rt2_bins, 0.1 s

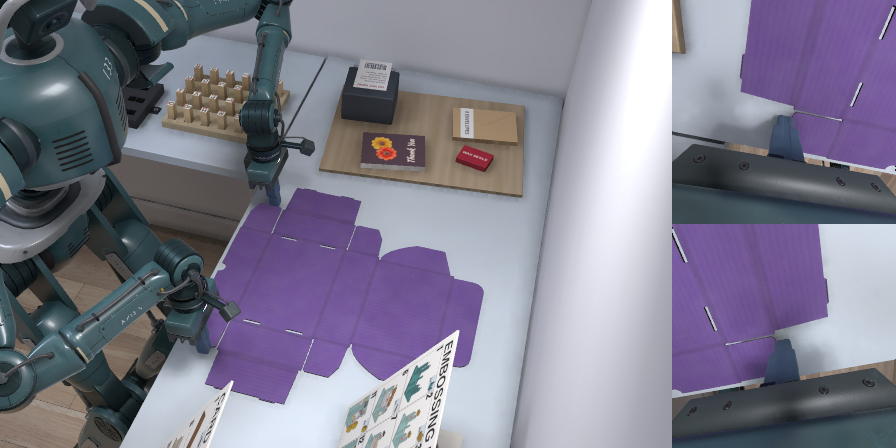R 385 -126 17, 10 1 -100, 18 -98 1, 0. L 317 255 18, 11 3 -99, 18 -98 -1, 0. Base. Camera 942 -793 1170, -30 64 -71, 90 44 2

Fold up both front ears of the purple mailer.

0 130 130 134 128 128 128 255 130 128 133 128 128 128 255 128 128 128
